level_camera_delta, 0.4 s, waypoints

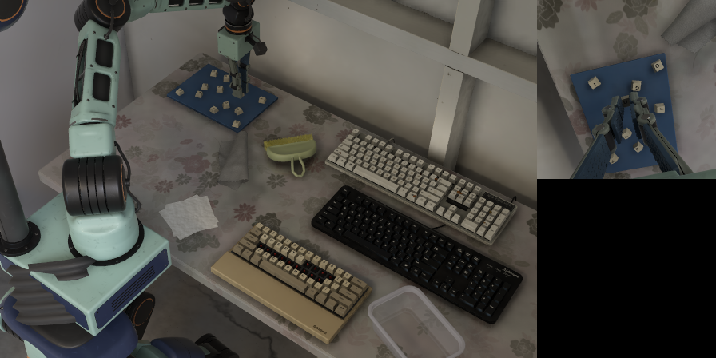R -67 1261 1574, 0 100 0, -57 0 -82, 12. Base. Camera 1332, 0 71 70, 100 0 0

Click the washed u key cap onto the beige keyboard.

R541493359499450500488 B500500500
